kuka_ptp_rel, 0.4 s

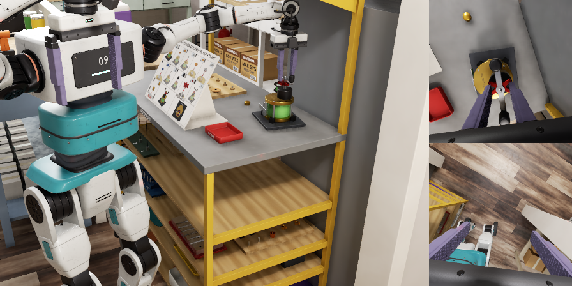R joints 130 42 -89 94 -56 115 -121, 385 -215 390, 0 0 -100, 0 -100 0, 128. L joints 55 99 -47 64 -89 100 -67, 264 730 178, 0 0 -100, 55 83 0, 36. Torso joints 390. Base. Camera 1231 -768 727, -60 68 -43, 75 67 1

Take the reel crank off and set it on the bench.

L: PTP_REL {A1 -0.02, A2 0.01, A3 -0.02, A4 0.01, A5 0.04, A6 -0.02, A7 0.36}
L: GRIP(0.0)
